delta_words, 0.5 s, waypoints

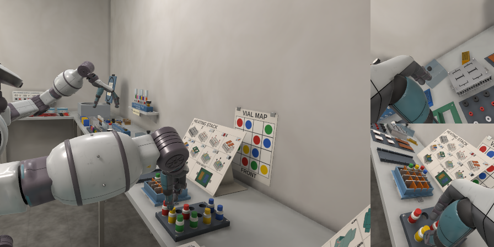R -18 364 724, 0 99 13, 30 -13 95, 13, tips 22 35 153, 23 82 155, 8 54 93. L -505 170 1591, 0 100 0, -84 0 -55, 119, tips 22 14 152, 30 -130 154, 6 -130 154. Base. Camera 458, 1 16 99, 100 -5 0

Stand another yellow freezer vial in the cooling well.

R right 1 down 26 away 1 tipaway 0 open 1t500500500i500500500m500500500 L right 0 B500500500
